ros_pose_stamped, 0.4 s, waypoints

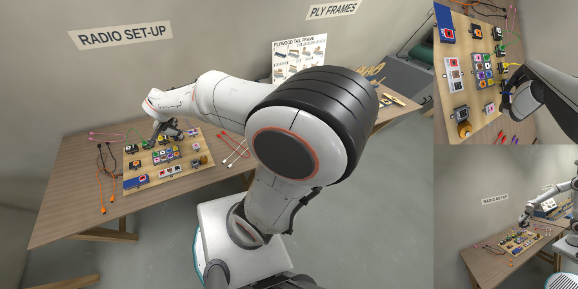R 499 213 145, 5 -42 -91, 70 66 -27, 0, tips 25 55 154, 27 78 155, 9 64 89, -15 61 80, -31 60 73. Base. Camera 11 139 714, 57 -15 -81, -25 -97 0
pose: {position: {x: 0.4989, y: 0.2133, z: 0.1451}, orientation: {x: 0.366, y: 0.905, z: -0.190, w: 0.106}}
gripper: {position: 0.0000}
thumb: {thumb_x: 0.0248, thumb_y: 0.0552, thumb_z: 0.1541}
index: {index_x: 0.0266, index_y: 0.0779, index_z: 0.1549}
middle: {middle_x: 0.0091, middle_y: 0.0639, middle_z: 0.0889}
ring: {ring_x: -0.0147, ring_y: 0.0609, ring_z: 0.0796}
little: {little_x: -0.0314, little_y: 0.0595, little_z: 0.0726}
base: {forward: 0.0000, left: 0.0000, turn_left: 0.000}

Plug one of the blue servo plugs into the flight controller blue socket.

pose: {position: {x: 0.5091, y: 0.2463, z: 0.1329}, orientation: {x: 0.503, y: 0.802, z: -0.247, w: 0.205}}
thumb: {thumb_x: 0.0278, thumb_y: 0.0755, thumb_z: 0.1428}
index: {index_x: 0.0304, index_y: 0.0586, index_z: 0.1426}
middle: {middle_x: 0.0089, middle_y: 0.0640, middle_z: 0.0897}
ring: {ring_x: -0.0150, ring_y: 0.0612, ring_z: 0.0790}
little: {little_x: -0.0301, little_y: 0.0591, little_z: 0.0734}
